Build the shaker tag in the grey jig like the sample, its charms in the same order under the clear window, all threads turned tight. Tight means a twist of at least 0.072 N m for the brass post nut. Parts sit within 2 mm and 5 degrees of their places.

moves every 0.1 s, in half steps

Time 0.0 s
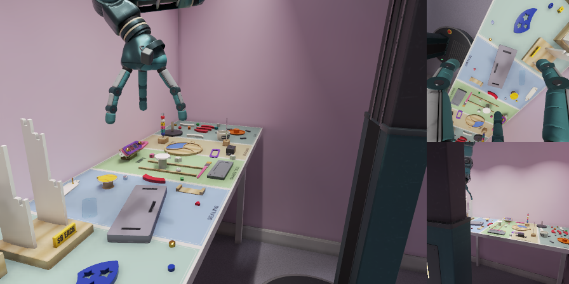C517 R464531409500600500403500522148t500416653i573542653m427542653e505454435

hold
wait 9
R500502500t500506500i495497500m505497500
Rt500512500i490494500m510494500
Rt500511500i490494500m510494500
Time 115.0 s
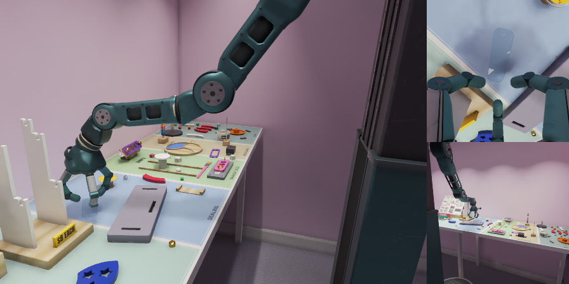C517 R421596422500600500600500506048t500468637i528516636m472516637e502520416

hold
hold
hold
hold
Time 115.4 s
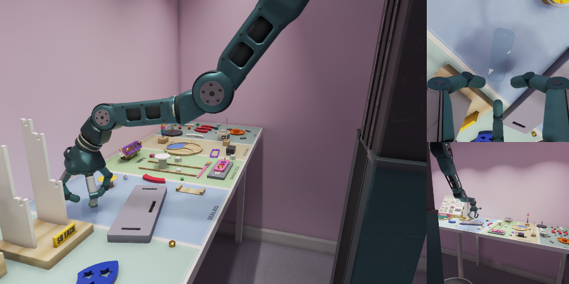C517 R421596422500600500600500506048t500468637i528516636m472516637e502520416

hold
R498514502
R496530504
R496540504
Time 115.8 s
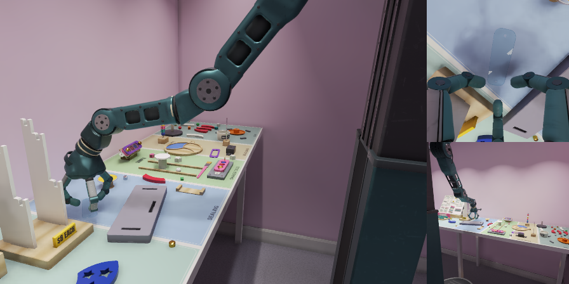C517 R421600423501600500600499506048t500468637i528516636m472516637e500519416

R498542504500498502500
R500532502
R500520500
R500508500
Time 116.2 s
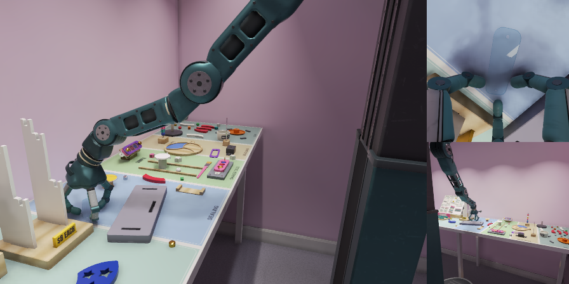C517 R421606423500600500600500506048t500468637i528516636m472516637e495515417

R500504500
hold
hold
hold
Rt500505500i495497500m505497500
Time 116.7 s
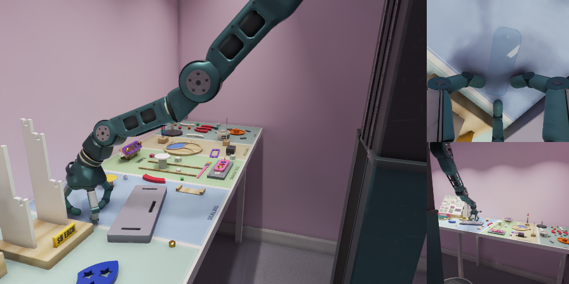C517 R420606423500600500600500506048t500468637i528516636m472516637e494515417

Rt500511500i490494500m510494500
Rt500500499i498499499m502499499
Rt500501497i496498496m502499497
hold
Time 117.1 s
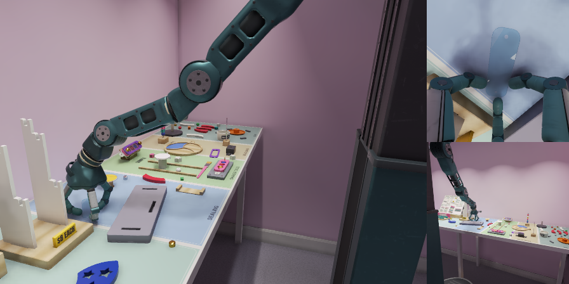C517 R421606423500600500600500506040t500470636i525514635m478513635e494515417

Rt500505498i495497498m504498498
R500500500m503498500
hold
hold
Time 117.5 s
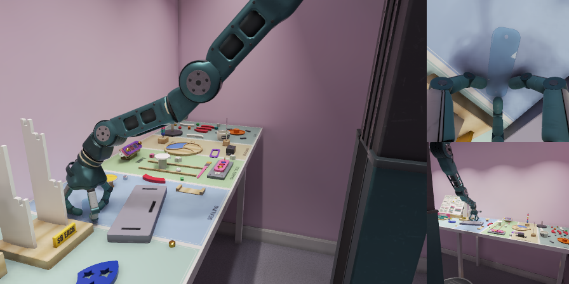C517 R421606423500600500600500506038t500470637i525514636m479512635e494515417

Rt500504499i496498499m500499500
hold
Ri497498499
hold
hold
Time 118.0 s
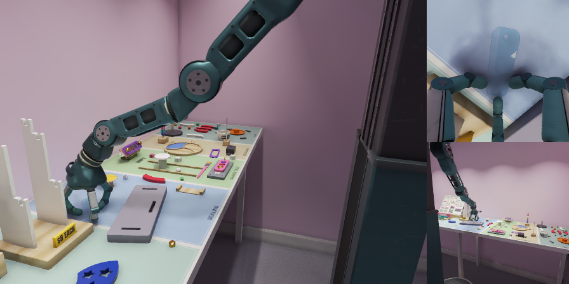C517 R420606423500600500600500506038t500471637i525515637m479512635e494515417

R500498500
R500494500
R500488500
R500482500
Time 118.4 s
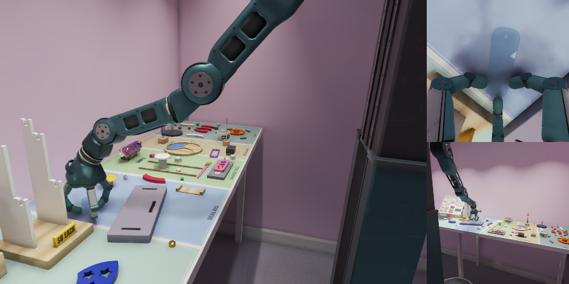C517 R420604423500600500600500506038t500471637i525515637m479512635e496516417

R502478500
R502472500
R500472500
R500476500
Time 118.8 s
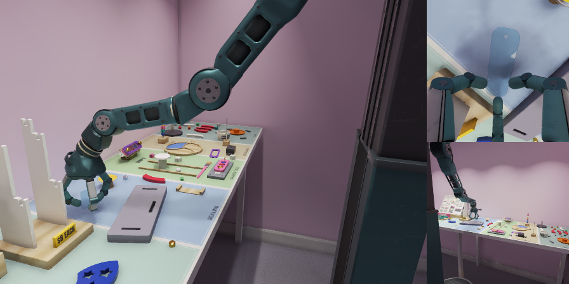C517 R420599423500600500600500507038t500471637i525515637m479512635e500519416

hold
hold
Ri496497499m501499499
R498498500
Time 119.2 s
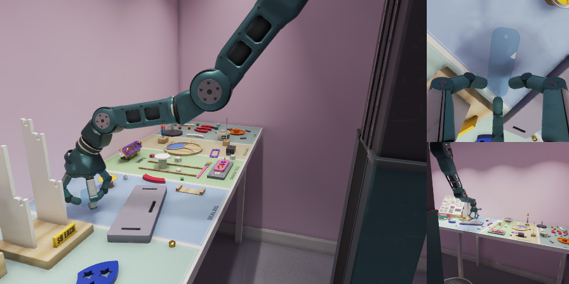C517 R421598423500600500600500506038t500471637i525515637m479512635e500519416

R500496500500502500500m501499499
R504480504500504504500i496497498m501499499
R513464511501506512500
R534464526503510520500
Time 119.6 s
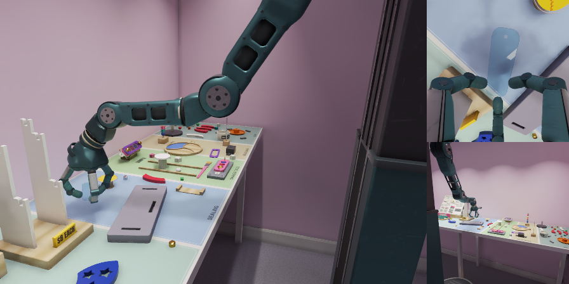C517 R422593425494600501600506503038t500471637i525515637m479512635e505522416

R555474544503514522500i496497498m501499499
R576486563502518506500i495496497m502498498
R589494578499520488500t500504498i495496497m502498498
R593500586497522480500i495496497m502498498
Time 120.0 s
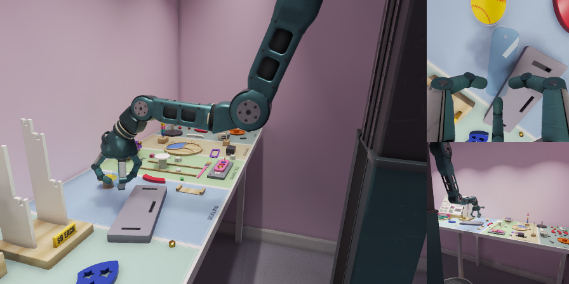C517 R439590438492600502599508489038t500471637i525515637m479512634e523530417

R595504588497522484500i495496497m502498499
R597504586499522490500i495496497m502498499
R601500585500522496500
R601498585502520500500
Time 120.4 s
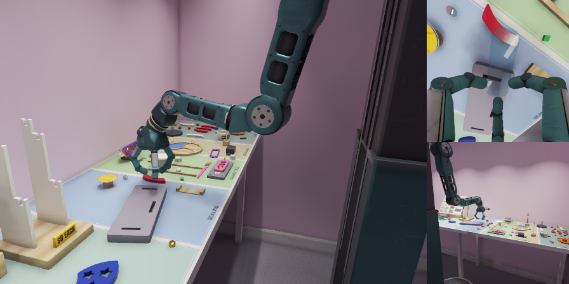C517 R460590456498600501596502473038t500471637i525515637m479512634e534532418

R599500587502520500500
R597502586502522500500
R597502586502522500500
R597502584502522500500
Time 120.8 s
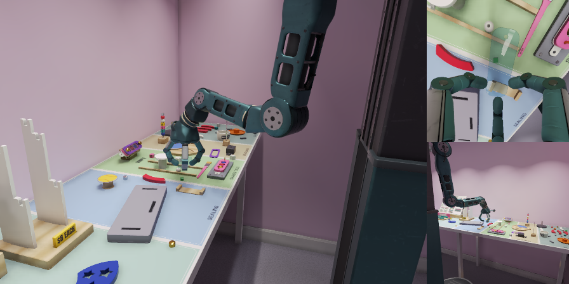C517 R482590474497600502591504459038t500471637i525515637m479512634e543534416

R597500584500522500500
R595500584500520500500
R589500580502520500500
R576506567502518500500
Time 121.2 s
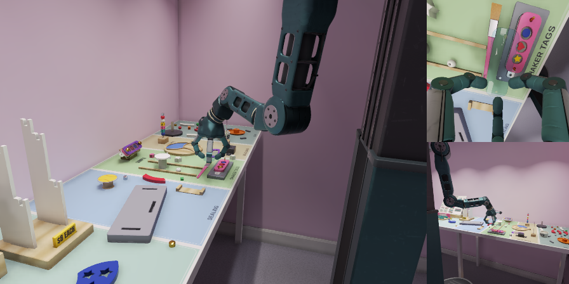C517 R502591491496600503583505445038t500471637i525515637m479512634e544533419

R559512552502514500500
R536520532500510498500
R517526515500506498500t500503499i496497498m500499500
R504520504i496497498m500499500
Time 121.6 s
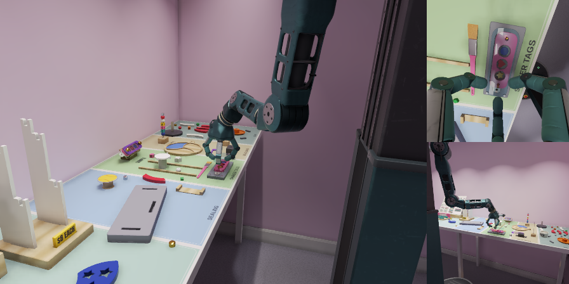C517 R509595497496600503580504440038t500471637i525514637m479512635e545533422

R500508500502502500500i496497498m501499500
Ri496497498
hold
hold
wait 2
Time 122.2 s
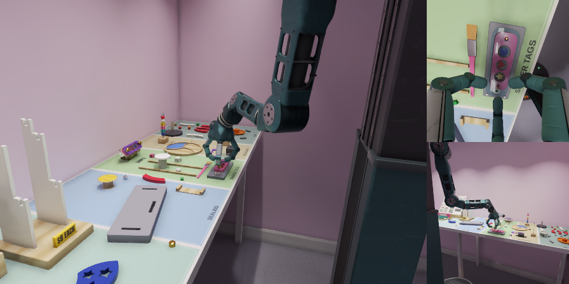C517 R509595497496600504579505439038t500471637i525514637m479512635e545533422

R500508496
R502514494498498498500
R502516496
R502518500
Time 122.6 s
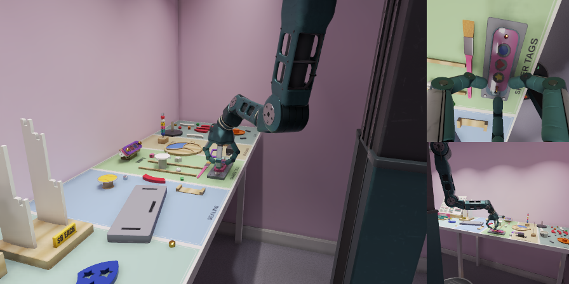C517 R509598496497600503580504440038t500471637i525514637m479512635e545533422

R500518500
R500514500
hold
R500502500
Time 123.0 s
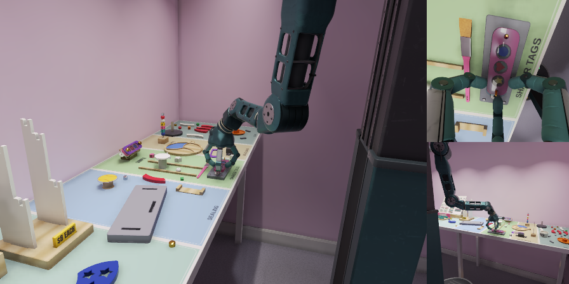C517 R509601496497600503580504440038t500471638i525514637m479512635e545533422

R500502500i496496498m501498498
Ri497496498m501498498
Rt500504498i496496498m501498498
R500502500i496496498m502498499
Ri496496498m501498499
Ri496496498m502498499
Rt500503498i497497498m501498499
Rt500501500i499499500m500499500
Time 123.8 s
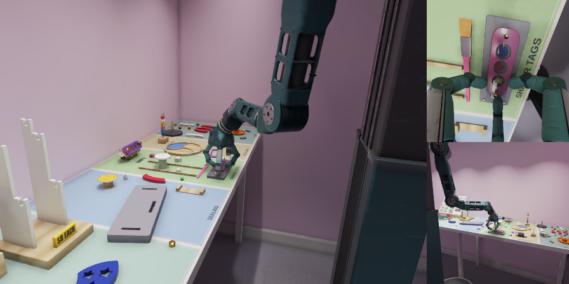C517 R509601496497600503580504440038t500471637i525514637m479512634e545533422

Rt500499500i501500500m499500500
Rt500498500i501501500m499501500
Rt500497500i502501500m498501500
Rt500497500i503502501m497502500
